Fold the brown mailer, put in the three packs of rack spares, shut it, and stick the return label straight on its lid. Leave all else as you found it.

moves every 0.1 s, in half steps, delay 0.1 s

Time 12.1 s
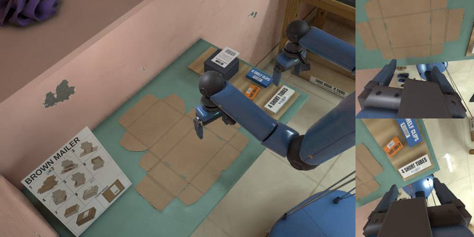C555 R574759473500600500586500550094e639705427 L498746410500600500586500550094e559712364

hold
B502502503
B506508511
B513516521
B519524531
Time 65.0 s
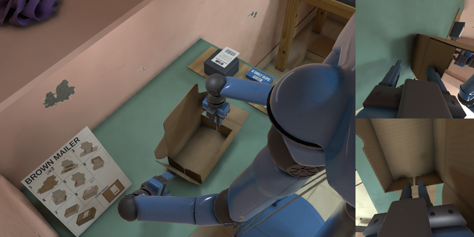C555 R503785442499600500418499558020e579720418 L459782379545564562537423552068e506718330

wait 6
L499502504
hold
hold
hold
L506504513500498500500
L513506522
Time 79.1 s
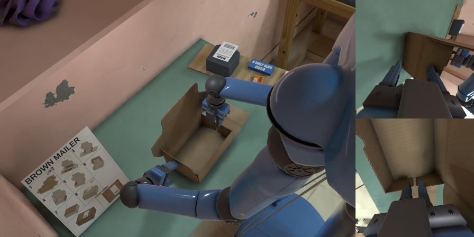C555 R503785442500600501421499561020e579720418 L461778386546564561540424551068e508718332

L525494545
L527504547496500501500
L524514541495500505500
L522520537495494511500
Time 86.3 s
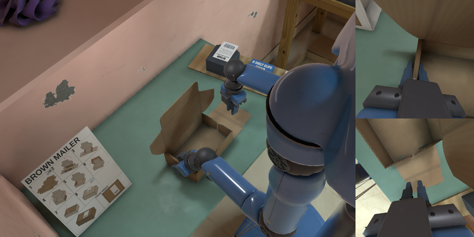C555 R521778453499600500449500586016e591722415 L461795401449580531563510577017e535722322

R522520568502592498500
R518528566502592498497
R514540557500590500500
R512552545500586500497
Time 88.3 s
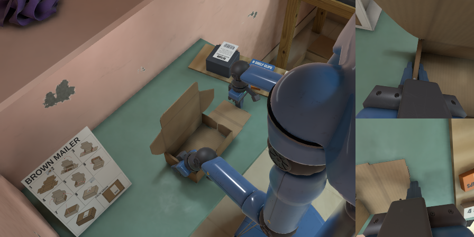C555 R530800473502600503564496577000e586721421 L461795401450580531563510577017e535722322

R491490493469500525500
R488490490460500532500
R486492486455500537500
R481490481451498539500
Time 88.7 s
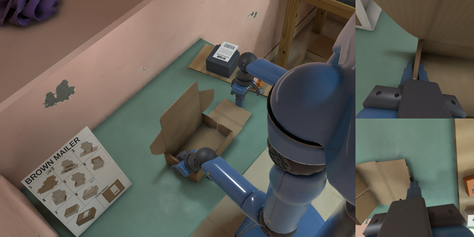C555 R530798473489599487563517575000e587720424 L461795401450580531563510577017e535722322

R474484473451498539531
R469468464458500534500 L494520499
R465456456466500527540
R464440461476500518540
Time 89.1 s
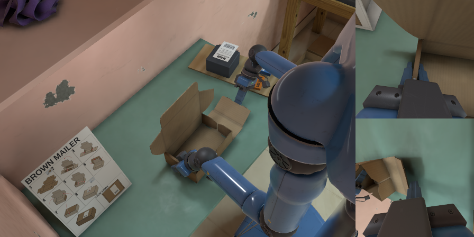C555 R526793469461580454551560561000e586719431 L461795401449580531563510577017e535722322

R462436461486500512540
R459452455489500508533
R459472453491500505500 L493520497501498508508
R471488470
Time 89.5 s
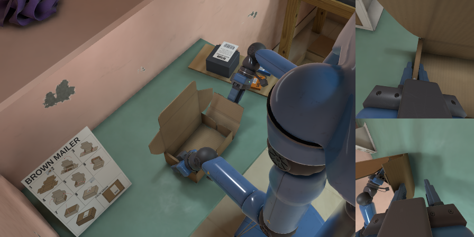C555 R518781459454569444544572553056e587720427 L461795401448580531563511577017e535722322

hold
hold
hold
R496504501500500500500
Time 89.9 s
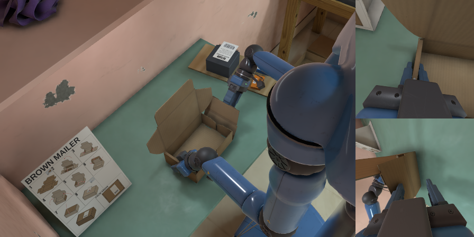C555 R515779456452567443543574551060e587720426 L461795401448580530562511577017e535722322

hold
hold
R489492494500500500504
R482484486498500502508
R475484477496500503500
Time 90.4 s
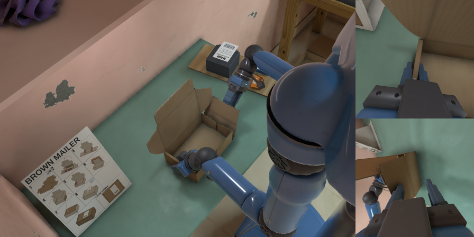C555 R515778455452567443543575551060e587720426 L461795401448580530562511577017e535722322

R467488470496500503500
R462494463
R462500463
R467510464502502498500
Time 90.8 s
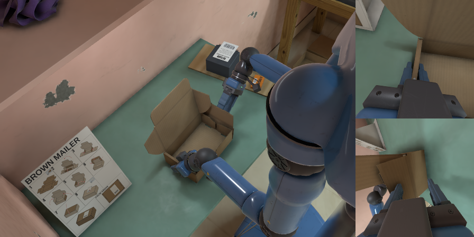C555 R509775448451565441542576550068e587720423 L461795401449580531563510577018e535722322

R469518468504502497500
R477518477504500497500
R489508492
hold
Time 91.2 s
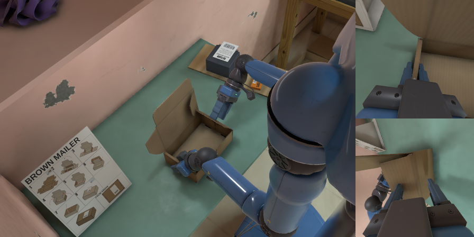C555 R504777442452566443543575551068e587721421 L461795401448580531563511577018e535722322

hold
R482512488508504499503
R471524478518510499494
R471534484530516500500
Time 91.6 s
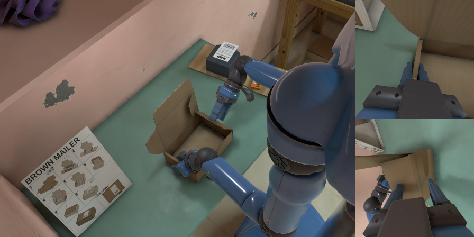C555 R502778441451568445544573552068e588721420 L461795401448580531562511577018e535722322

R479542495542522498494
R484540504548522495500
R487538508551518493500
R485536508555514488494
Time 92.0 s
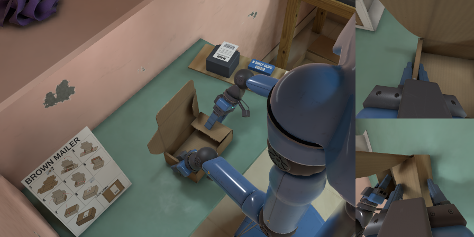C555 R499785439447581474553555564062e595722413 L461795401448580530562511578018e535722322

R486530512559510486500
R490520518560508483494
R497514519556504484500
R499510522552502484494
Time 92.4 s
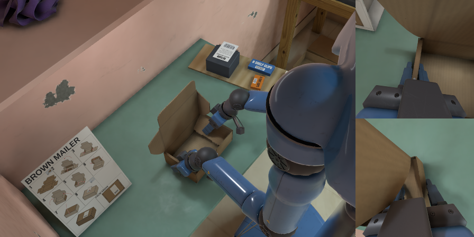C555 R497791441456588516563518576056e597722412 L461795401448580530562511578018e535722322

R501508524545500488500
R499504524532500495494
R499502520519500503500
R498500514507498507494
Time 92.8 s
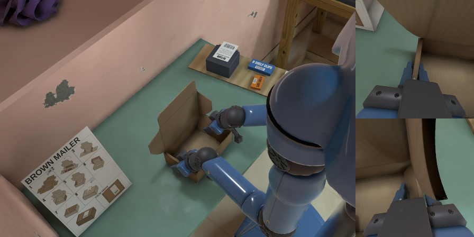C555 R497792445462582542563489577045e595722412 L461795401448580530562511578018e535722322

R497500508501498506500
R499502506500500502494
R499502506
R501502506500502500494
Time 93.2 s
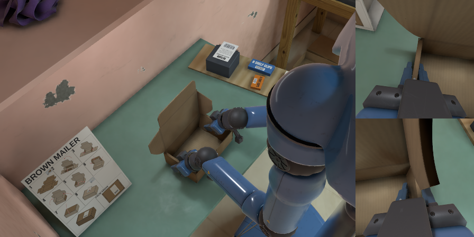C555 R497791446458578546563488577034e597722412 L461795401448580530562511578018e535722322

hold
R501504508502502498494
R499504506
R499504506503502495494
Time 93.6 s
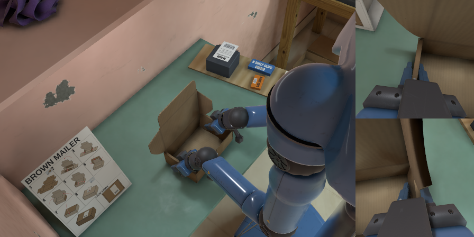C555 R497791446457578545563490577028e597722412 L461795401448580530562511578017e535722322

hold
hold
R499504504503502495500
R499500504503502495494
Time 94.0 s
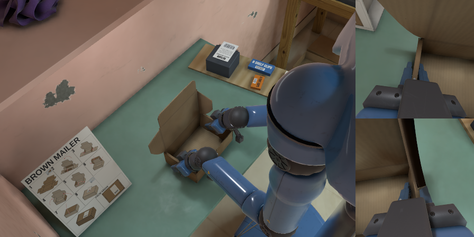C555 R497791447457578545563490577025e597722412 L461795401448580530562511578017e535722322

R497496505
R496498503505502495494
hold
hold
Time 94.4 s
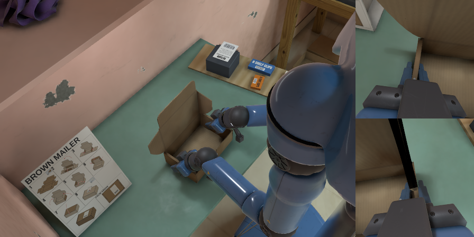C555 R497791447457578545563490577021e598722412 L461795401448580531562511577018e535722322

hold
R494496501503502495490
R494494501503502495490
R492496499503502495492
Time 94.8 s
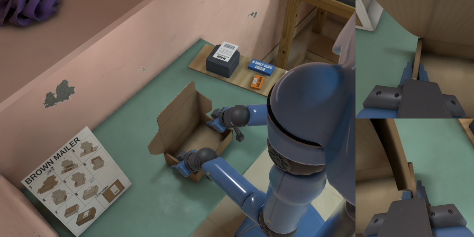C555 R498790447457578545563490577015e598722412 L461795401448580531563510577018e535722322

R492498497504502497493
R492500497504500497493
hold
hold
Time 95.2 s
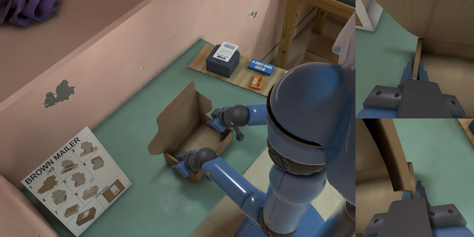C555 R498790447457578545563490577014e598722412 L461795401449580531563510577018e535722322

R492500499503502495500
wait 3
R494516499503502495508
R494530501
R494532501
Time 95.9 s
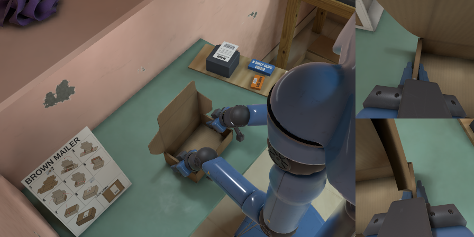C555 R498791447456578544563491577014e598722412 L461795401448580530562511577018e535722322

R496536501
R494536499503502495508
R496536499
R494532499502502500508
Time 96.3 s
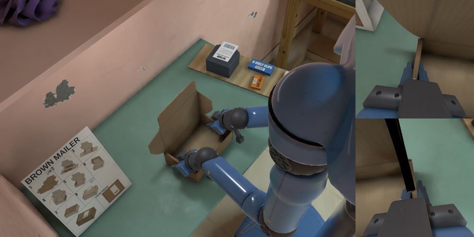C555 R498794448458579545563489577018e596722412 L461795401448580530562511578018e535722322

R494534499
R492534501
R492534501
hold
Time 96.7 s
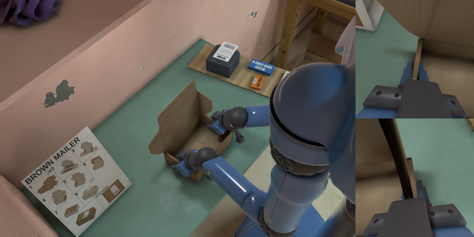C555 R498795447459580543562490578018e595722412 L461795401448580530562511578018e535721322

R492530503508504503516 L496520499501500506516
R492518503 L490512503
R493502505 L487504508501504506500
R493494505 L485496508
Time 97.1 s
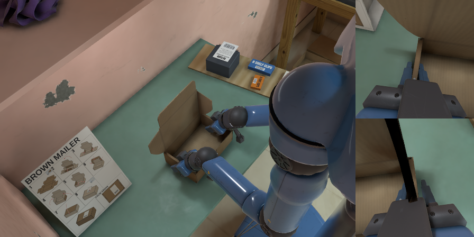C555 R498795447459581542561490578034e596722412 L461795401448580530563511577023e535722322

R495490505 L491492505
R498492502507502503500 L498492502
hold
R502498500
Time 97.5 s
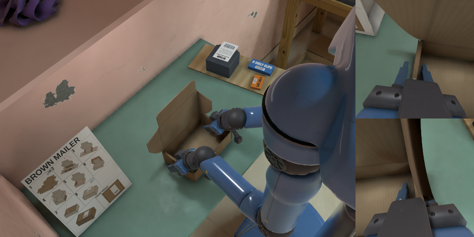C555 R496794447459579546563488577034e596722412 L459794402447579531563512576034e535722322

hold
hold
hold
R500500500 L500502498
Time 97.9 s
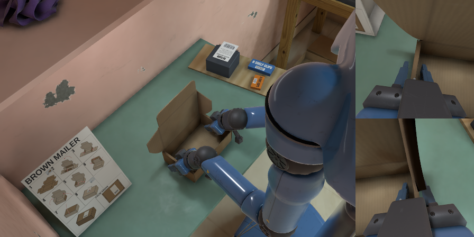C555 R497793447459578546563488577034e596722412 L460793402446578532563513576034e535722322

hold
L502500498
R502500498
hold
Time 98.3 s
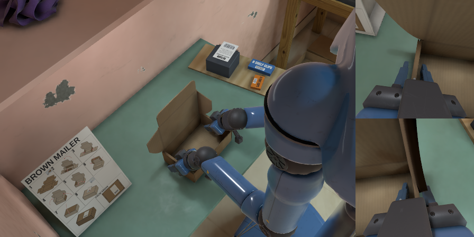C555 R497793447459578547563488577034e596722412 L460793402446578532563513576034e535722322

hold
R507470495 L500470500
R519436489 L500434498500502500518
R535414493 L496414488494518501500
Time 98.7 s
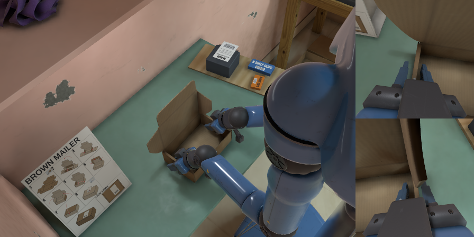C555 R498789446459578546563488577034e598722412 L460789402446578532563512576034e536722321

R553410504500500500497 L491410477488536500500
R566438527498500500500 L485428464482548501500
R574474548496500499500 L479452454480556501500
R573492560495498497497 L475466449480560501500
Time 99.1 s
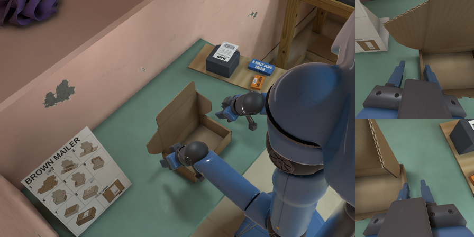C555 R510773449459579545563489577031e611721410 L457772395457582538582519554052e540721318

R575496570495496497500 L469466442478564501500
R576498578493496497497 L469464438476568501500
R571502587491496495500 L460464461476570501500
R564508596491496495497 L447464494476572501500
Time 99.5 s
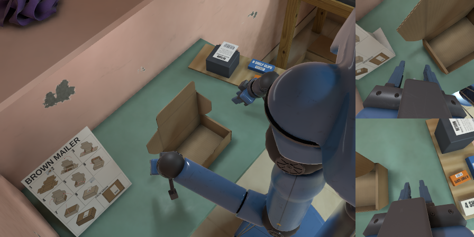C555 R527772465459582539560492579025e618718400 L451763383476588541597524504052e538722323

R560512607491496495500 L439468523474572502500
R559514617489496494497 L440474545474572502500
R562514620489496494500 L449480554478560501500
R566514622489494494497 L460482546486536500500
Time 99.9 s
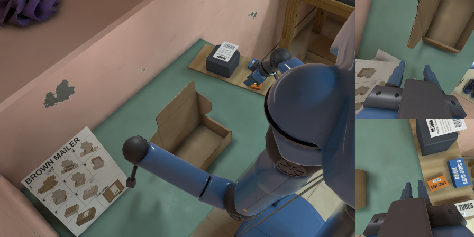C555 R539774485460586532557496582019e605720399 L440757387494594533587522455052e514719334

R568514620489494493500 L476486530494516501500
R569512617489496493497 L492492513
R567510616489496493500
R565510616489494493497
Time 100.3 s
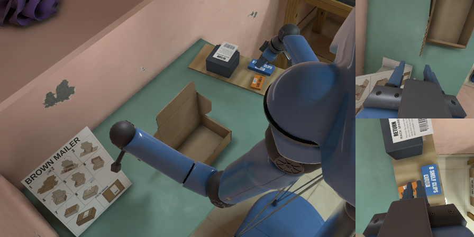C555 R555778515463590522553502585013e595721421 L434755395499596528577518439052e503715341

R552524608491496493500
R527546589495498495497
R503560564
R490558542500500498497
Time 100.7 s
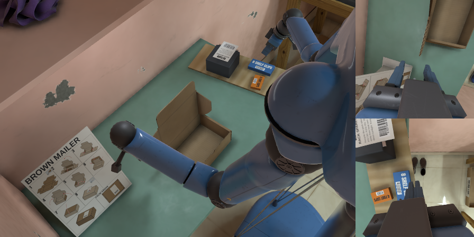C555 R565786537465592515551505586004e593714448 L434755395499596528577519439052e503715341

R489544522
R493520507
hold
hold
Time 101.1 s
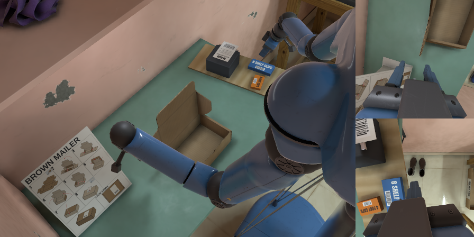C555 R563793541465593515551505586000e592708459 L434755395499596528577519439052e503715341

hold
hold
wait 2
L502498498
R502498500
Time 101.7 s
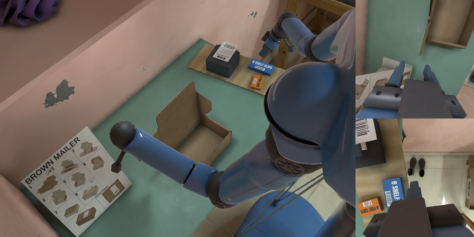C555 R563793541466593515551505586000e592709459 L434755395499596528577519439052e503715341

hold
hold
hold
R500516498
R498530498
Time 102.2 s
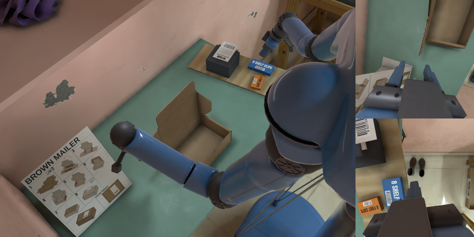C555 R563793541466593515551505586000e592709458 L434754394499596528577519439052e503715341

R495526493
R492514489
R493508481500502500500
R497500478500504500500
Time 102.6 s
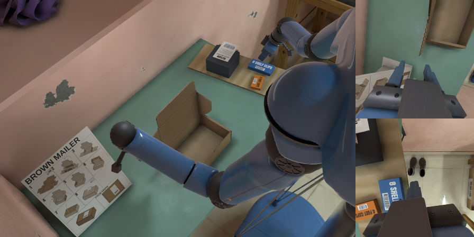C555 R562798540466593515551505586000e591708460 L434755395499596528577519439052e503715341

R498498472500508500500
R499500466498510500500
R498500460498510500500
R496500456498510500500
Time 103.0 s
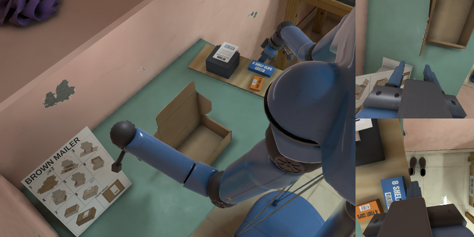C555 R562798535467593518556504583000e592712452 L434755395499596528577519439052e503715341

R495500454498510500500
R494500456498510500500
R494500460498510502500
R493500465498508502500
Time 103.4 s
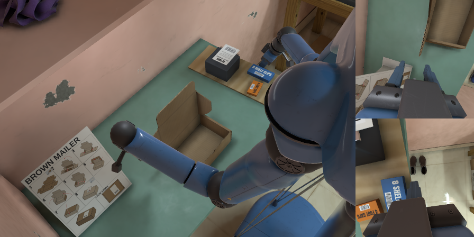C555 R561798527469593521562504578000e592717441 L434754395499596528577519439052e503715341

R493500469498506500500
R494500475498504500500
R498494488
R502490500
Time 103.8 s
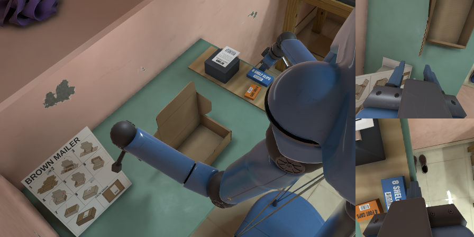C555 R561798522470593523566504575000e593719434 L434754395499596528577519439052e503715341

R503490504
hold
hold
hold
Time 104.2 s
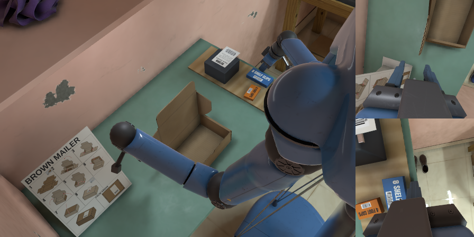C555 R561797522469593522566504575000e593719434 L434755394499596528577519440052e503715341

hold
R500464500
R501426496
R506402475
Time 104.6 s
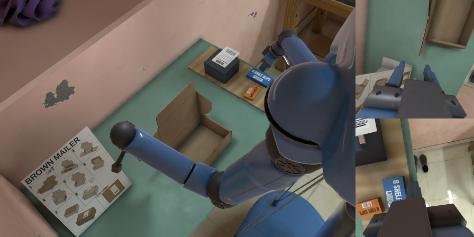C555 R561796522469593521566505575000e593719433 L434755394499596528577519439052e503715341

R511400450500494498540
R515432433501464490540
R518474427501430482540
R519498424503414477540
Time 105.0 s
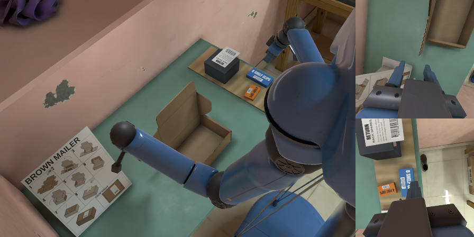C555 R563775513470594519557502582000e595721423 L434755394499596528577519439052e503715341

R520504426505410475540
R522504426505408475540
R522500428503410475540
R522500428503410475532
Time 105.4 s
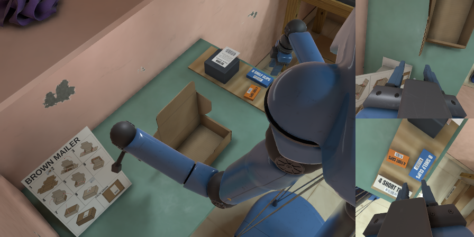C555 R567775497480598505493494600042e596722416 L434755395499596528577519439052e503715341

R522502430503412477500
R521506434503428481500
R518508441502448486500
R511506464501472492500
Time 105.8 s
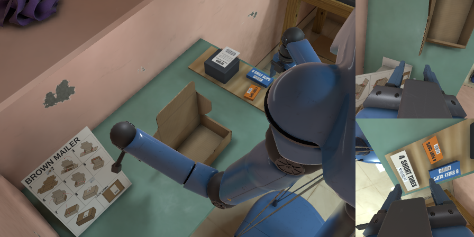C555 R572775481496600500435498576074e599721406 L434755394499596528577519439052e503715341

R505502489
hold
hold
hold
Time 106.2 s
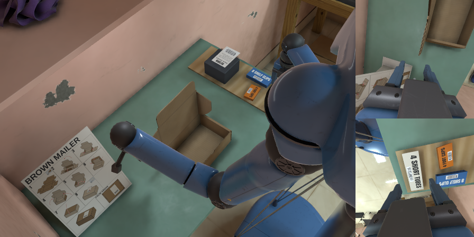C555 R574776477500600500426500567074e601721402 L434754394499596528577519439052e503715341

hold
R497528496
R495558493500502500500
R495572493
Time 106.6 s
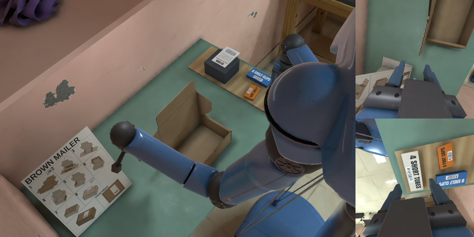C555 R573777477500600500426500567074e601721402 L434755394499596528577519439052e503715341

R498572498
R500562500
R500546500
R500524500
